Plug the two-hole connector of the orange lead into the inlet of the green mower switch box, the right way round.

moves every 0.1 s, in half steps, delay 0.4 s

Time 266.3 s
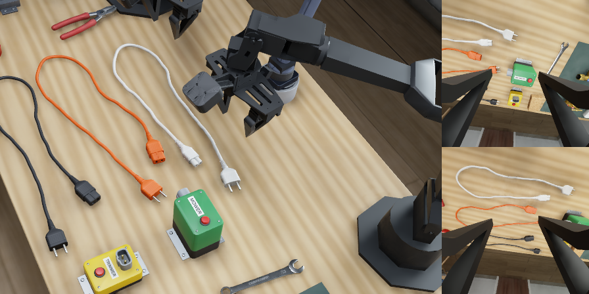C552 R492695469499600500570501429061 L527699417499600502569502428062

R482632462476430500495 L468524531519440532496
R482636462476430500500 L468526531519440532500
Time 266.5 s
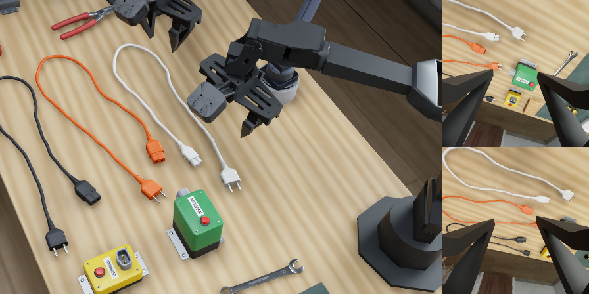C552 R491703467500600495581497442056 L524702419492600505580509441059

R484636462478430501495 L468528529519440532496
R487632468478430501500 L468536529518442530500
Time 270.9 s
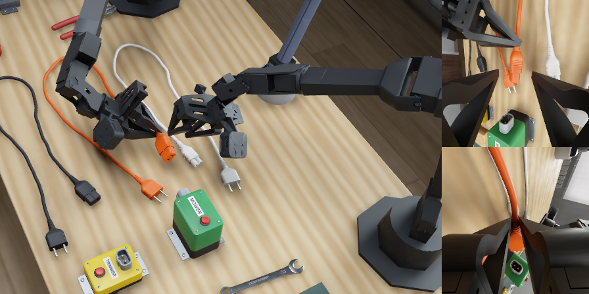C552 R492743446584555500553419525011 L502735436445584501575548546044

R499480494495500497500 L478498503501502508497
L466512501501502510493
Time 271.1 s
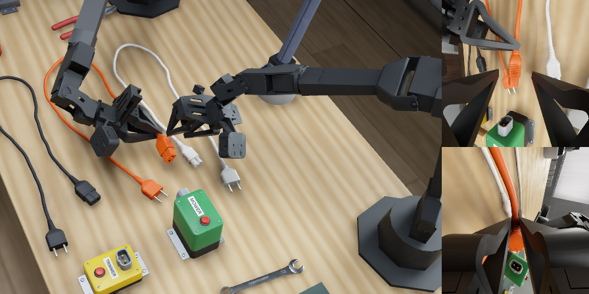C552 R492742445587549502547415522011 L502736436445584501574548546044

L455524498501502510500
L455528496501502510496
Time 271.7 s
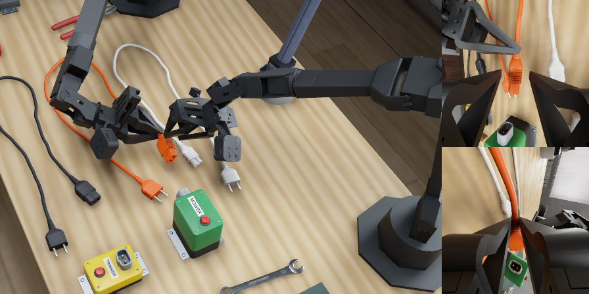C552 R493742445589546503544413522011 L499739436444583501574550546037

hold
L488484502503500504467
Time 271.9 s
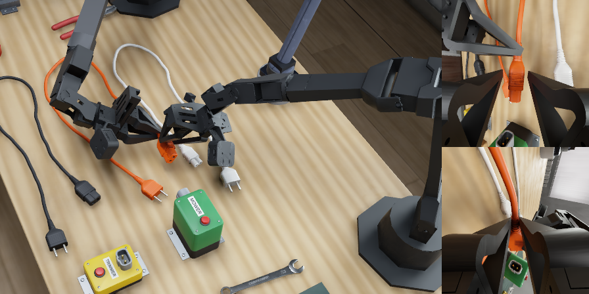C552 R493742445589546503544413522011 L497742436443582501574550545033

L488484502
hold
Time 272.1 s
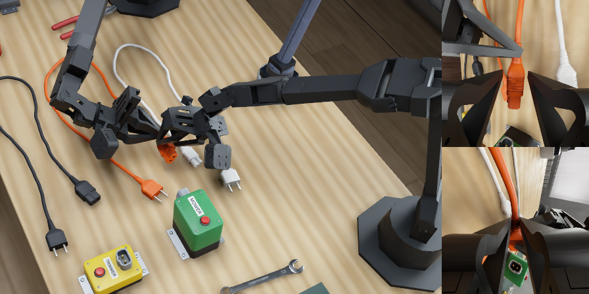C552 R493742445589546503544413522011 L496744436443582501574551545033

hold
hold
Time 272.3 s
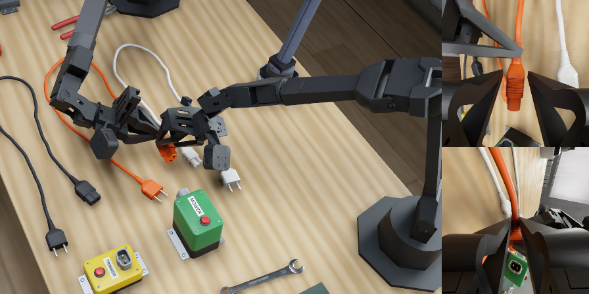C552 R493742445589546503544413522011 L495745436443582501574551545033

hold
R499480494496500499513
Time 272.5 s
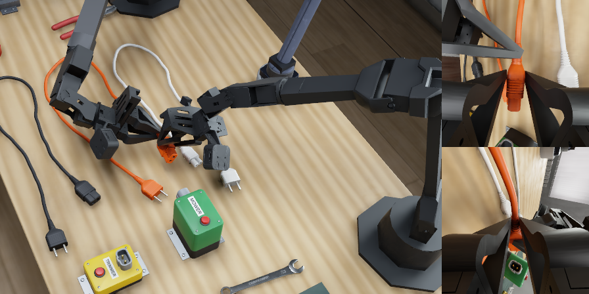C552 R493742445589546503544413522011 L495745436443582502574550545020

hold
hold
hold
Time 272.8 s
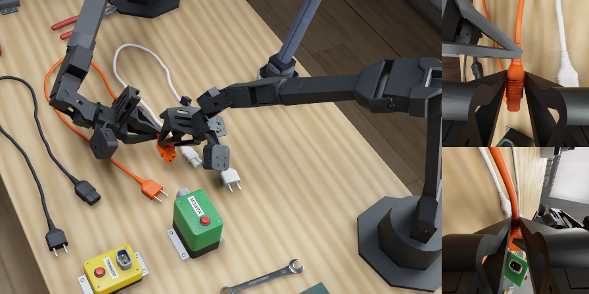C552 R493742445589546503544413521011 L495745436443582502574550545019

R489478496496500499516
R471468494
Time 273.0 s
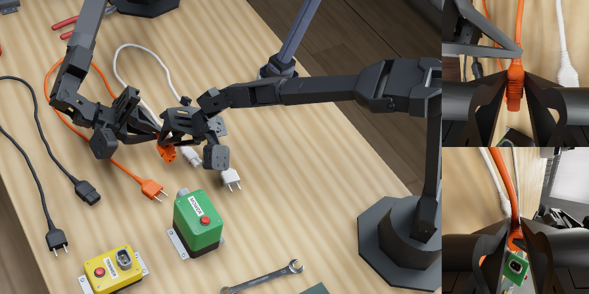C552 R493742445589546503544413521018 L495745436443582502574550545019

R449450499494500499500 L491484493504498499500
R429428510492500501500 L496482484509498491500
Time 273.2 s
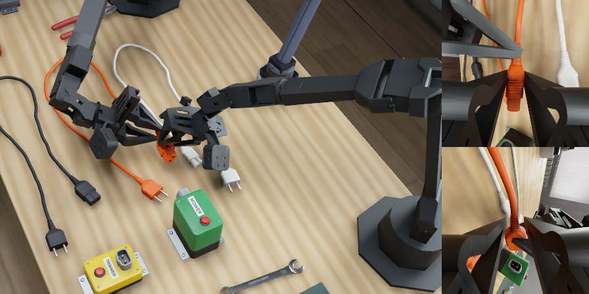C552 R493741444589546503544413521024 L495745436443582502574550545019

R421412526490498501500 L500484470513496480500
R423396538486498504500 L504488459518496469500
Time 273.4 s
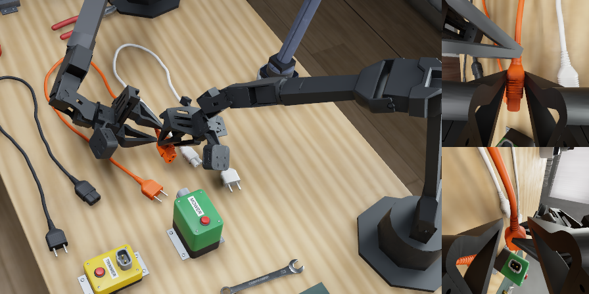C552 R492741445589545503544413521037 L495745436443582502574550545019

R437386540 L507488454523494464500
R455396535482500505500 L507488454526494460500
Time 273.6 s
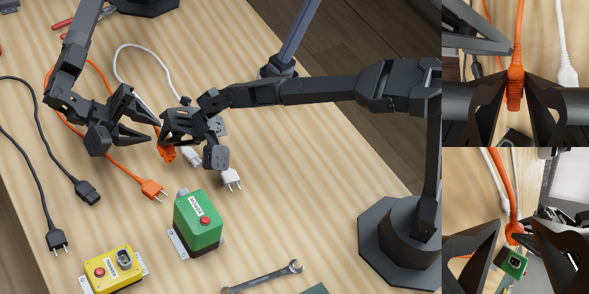C552 R489739445589545503543412521040 L495745436444583502574549545019

R473420524 L507488454526494460500
L505486453527494462500
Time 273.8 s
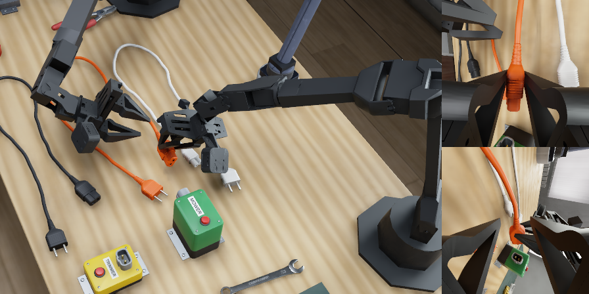C552 R483738447589545505543412520040 L496745434449586504577543546019

R495448509 L504484455525496464500
L502482457524496468500
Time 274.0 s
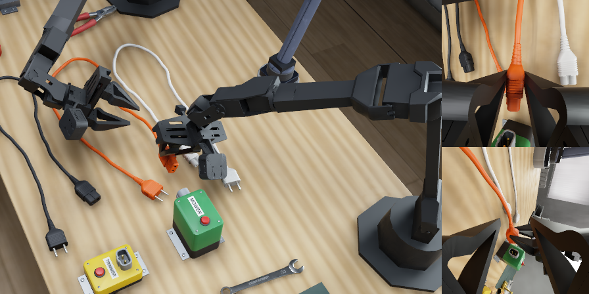C552 R478732450589545504543413522040 L497745430459591508581532549019

L503478465517496477500
L502472473511498490500
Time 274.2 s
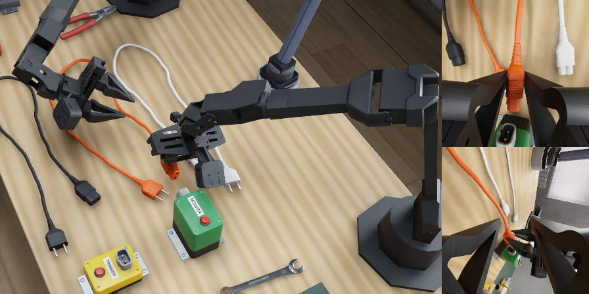C552 R476730451589546503544413523040 L498745427470594514583519552019

L501470482506498499500
R498450502
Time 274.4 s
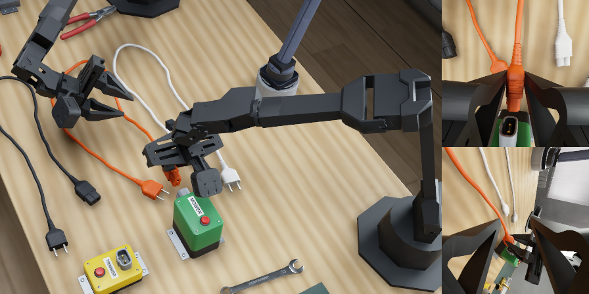C552 R476730452589546503544413523040 L499745424480596520584507553019

hold
hold
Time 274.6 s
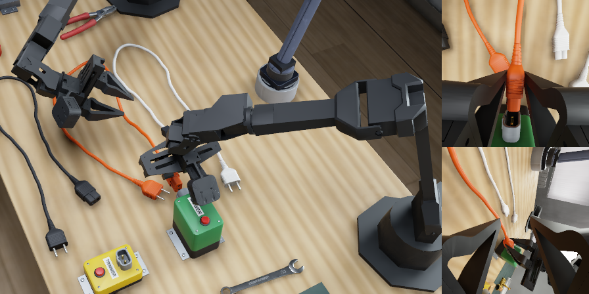C552 R476730452589545503544413523040 L500745421486596524584498554019

hold
L497466496
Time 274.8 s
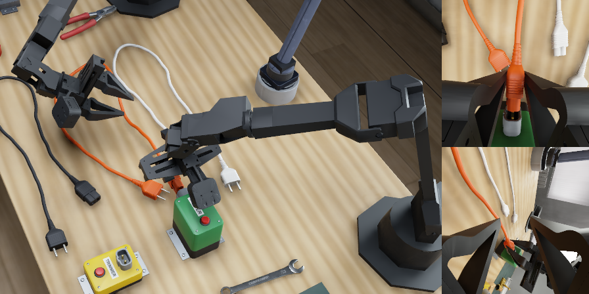C552 R476730452589545503544413523040 L501744420488596525584497554019

L501458494
L501456492501500508500
L499456490
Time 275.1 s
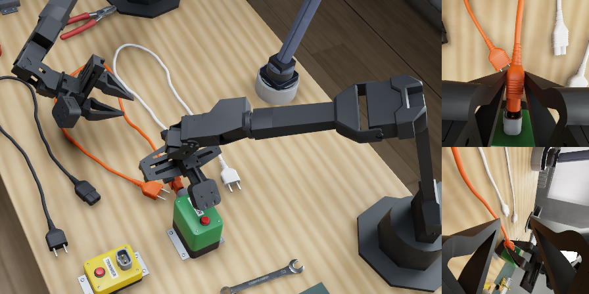C552 R476730452589545503544413523040 L501744419488596525584496554019

L497456490502498512500
L497458490
L496460488
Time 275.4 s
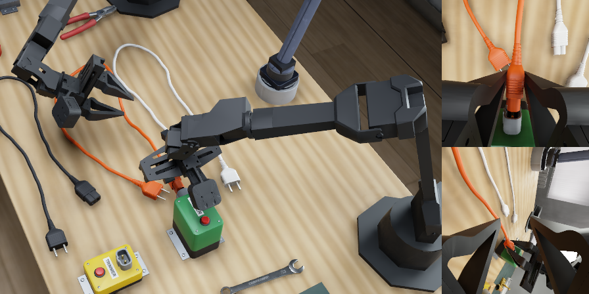C552 R476730452589545503544413523040 L501744419488596525584496554019

L498462484
L499464480499498510500
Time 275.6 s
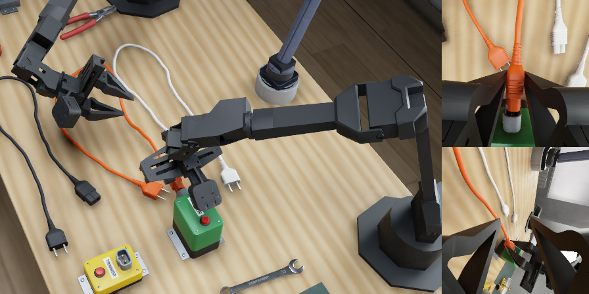C552 R476730452589545503544413523040 L501744419489596525584495554019

L502466475499498508500
L508468469497498507500
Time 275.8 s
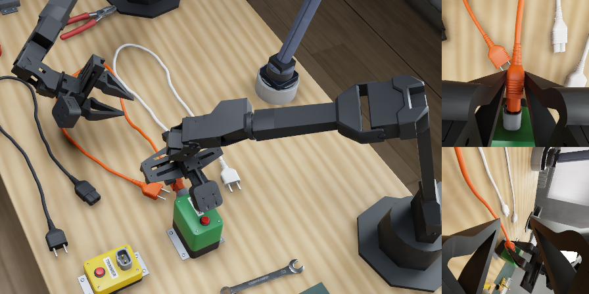C552 R476730452589545503544413523040 L502744418489596525584496555019

L510472458497496505500
L515478447494494503500
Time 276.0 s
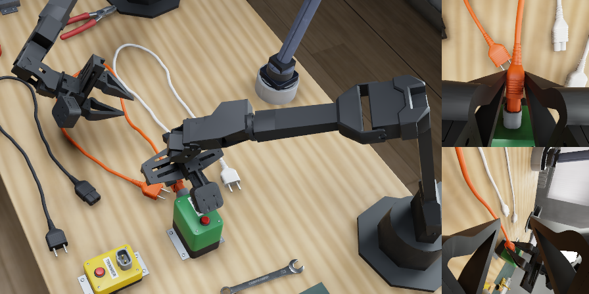C552 R476730452589545503544413523040 L502744418488596525584496555019

L516482441494492501500
L515486437492492499500
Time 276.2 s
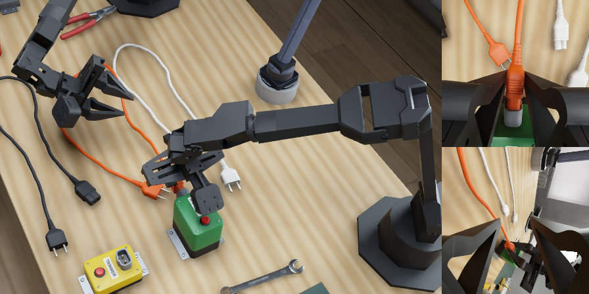C552 R476730452589545503544413523040 L502744417488596526584496554019

L516490433
L518492429492490497500
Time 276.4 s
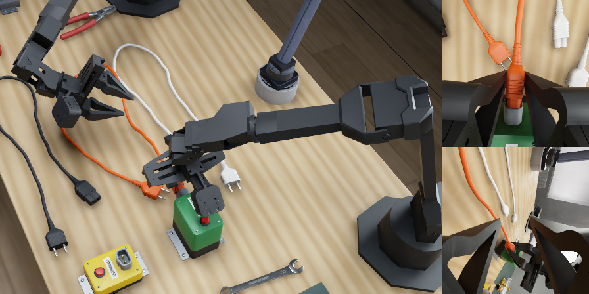C552 R476730452589545503544413523040 L503744416488596526584496554019

L519494424
hold
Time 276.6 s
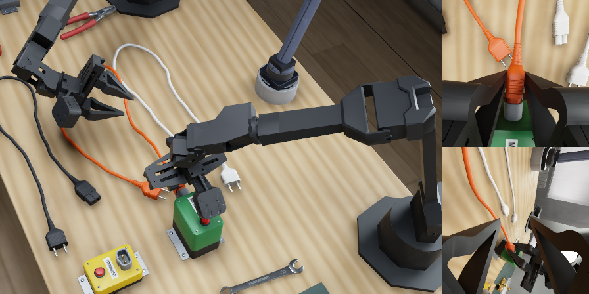C552 R476730452589545503544413523040 L503744415488596525584497554019

hold
L505486465496496501500
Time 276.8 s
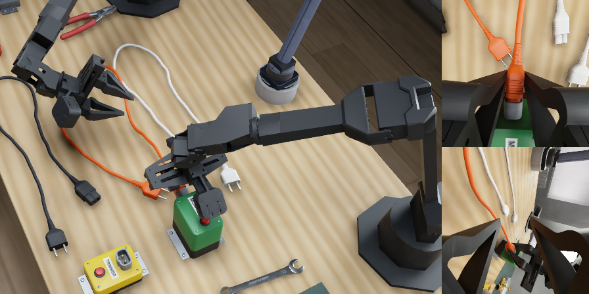C552 R476730452589545503544413523040 L503744415487596525584497554019

L495478495499500504500
L491474509501500506500
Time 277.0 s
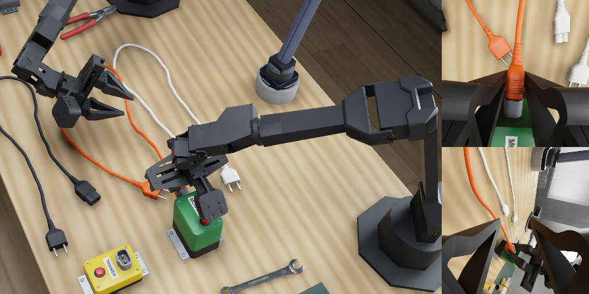C552 R476730452589545503544413523040 L504744414487596525584497554019

L488470518503502508500
L487468520
hold
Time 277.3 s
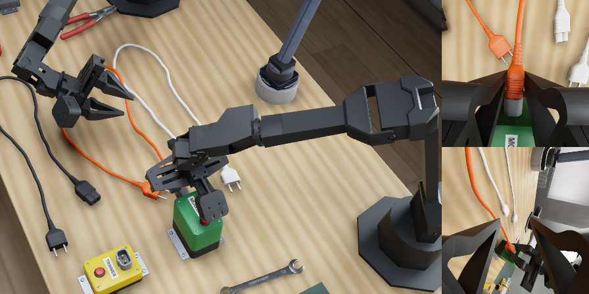C552 R476730452589545503544413523040 L504744414487596526584497554019

hold
L492472511503500508513
L492470503501500506531
L494448489499500508500
L495420480499498510500
L495392479500498512500
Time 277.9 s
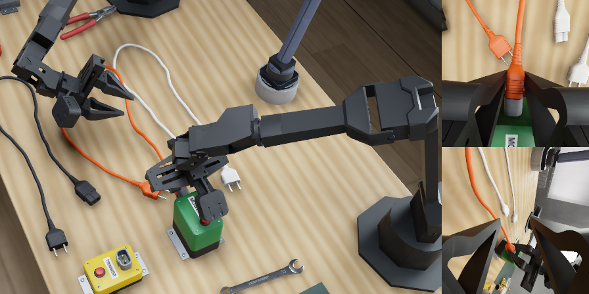C552 R476730452589545503544413523040 L504744414487596526584497554019

L495372482
L499370490
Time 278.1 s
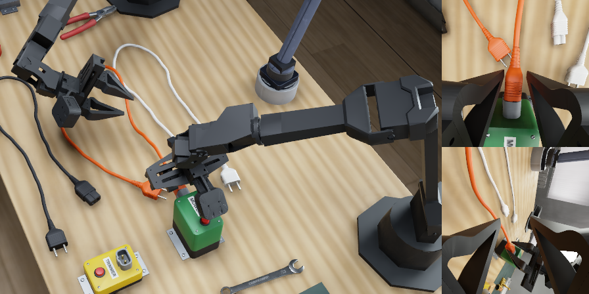C552 R476730452589545503544413523040 L504744415487596526584496554030

L499380496500500512500
L498396500
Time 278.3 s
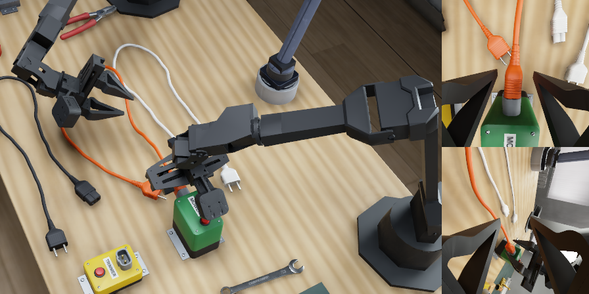C552 R476730452589545503544413523040 L504743414488596526584496554050

L496414501
L496432501
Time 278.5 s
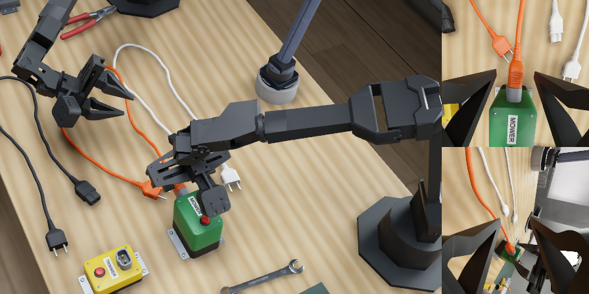C552 R476729452589545503544413523040 L504737413488596526584496554050

hold
hold
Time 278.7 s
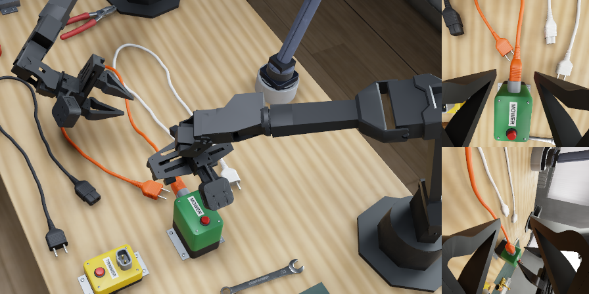C552 R476729452589545503544413523040 L505732413487596526584496554050

hold
hold
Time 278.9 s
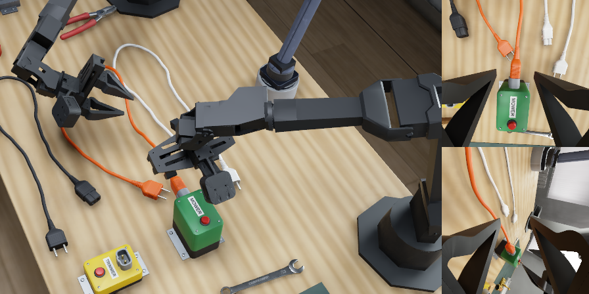C552 R476729452589545503544413523040 L505727412487596526584497554050

hold
hold
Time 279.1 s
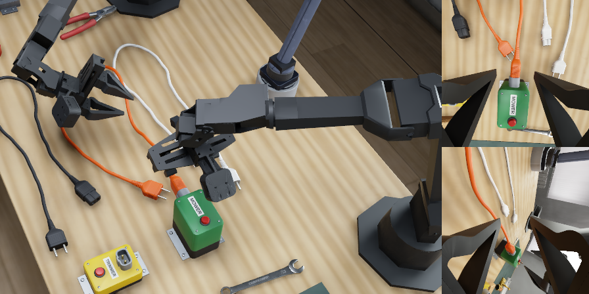C552 R476729452589545503544413523040 L505726412487596526584497554050

hold
hold
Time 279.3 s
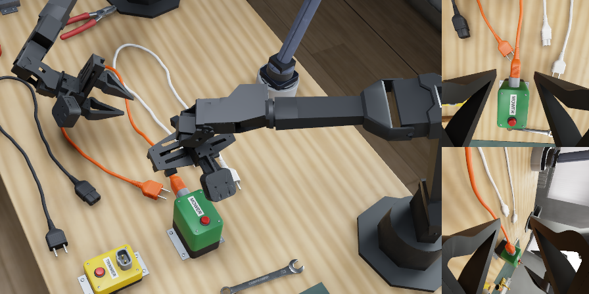C552 R476729452589545503544413523040 L505726412487596526584497554050

hold
hold
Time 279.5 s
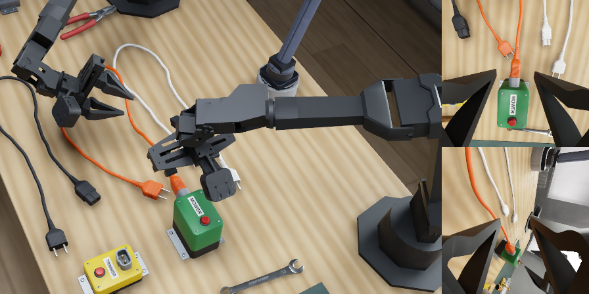C552 R476729452589545503544413523040 L505726412487596526584497554050

hold
hold
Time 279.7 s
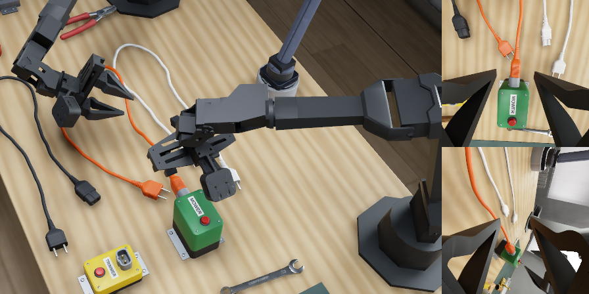C552 R476729452589545503544413523040 L505726412487596526584497554050

hold
hold
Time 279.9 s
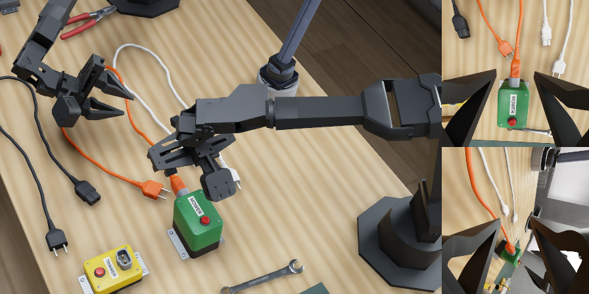C552 R476729452589545503544413523040 L505726412487596526584497554050

done
